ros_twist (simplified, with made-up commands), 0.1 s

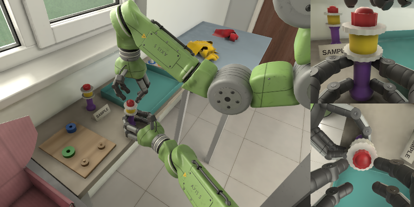R 395 -368 129, -1 -6 -100, 98 -21 1, 31, tips 18 -25 146, 18 23 145, -18 21 145, -18 -21 145. L 395 -349 36, 65 -75 -12, -75 -66 0, 17, tips 18 16 146, 18 -16 145, -18 -18 146, -18 18 146. Base. Camera 322 164 548, -1 -76 -65, -100 -3 6

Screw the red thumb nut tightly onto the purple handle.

right_twist: {linear: {x: 0.051, y: 0.028, z: 0.098}, angular: {x: 0.00, y: 0.00, z: 0.00}}
right_gripper: {position: 0.048}
right_thumb: {thumb_x: 0.002, thumb_y: 0.023, thumb_z: -0.002}
right_index: {index_x: 0.000, index_y: -0.021, index_z: -0.006}
right_middle: {middle_x: 0.000, middle_y: 0.000, middle_z: 0.000}
right_ring: {ring_x: 0.000, ring_y: 0.000, ring_z: 0.000}
left_twist: {linear: {x: 0.000, y: 0.000, z: 0.000}, angular: {x: 0.00, y: 0.00, z: 0.00}}
left_gripper: {position: 0.002}
left_thumb: {thumb_x: 0.000, thumb_y: 0.000, thumb_z: 0.000}
left_index: {index_x: 0.000, index_y: 0.000, index_z: 0.000}
left_middle: {middle_x: 0.000, middle_y: 0.000, middle_z: 0.000}
left_ring: {ring_x: 0.000, ring_y: 0.000, ring_z: 0.000}
cmd_vel: {linear: {x: 0.000, y: 0.000}, angular: {z: 0.00}}
